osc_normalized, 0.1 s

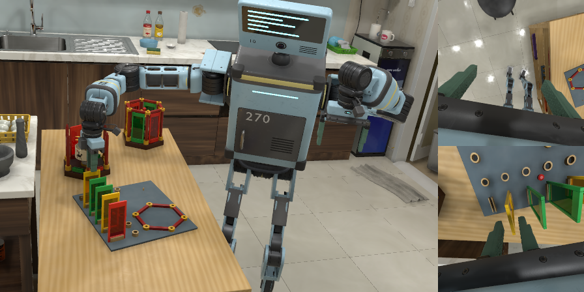R 424 -597 175, 0 0 -100, 74 67 0, 26. L 549 212 460, 0 0 -100, 0 -100 0, 110. Base. Camera 1977 6 1025, -91 -9 -41, -15 98 11

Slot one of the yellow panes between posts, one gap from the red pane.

[0.000, -0.001, -0.044, 0.000, 0.000, 0.000, 0.53, 0.000, 0.000, 0.000, 0.000, 0.000, 0.000, -1.00, 0.000, 0.000, 0.000]
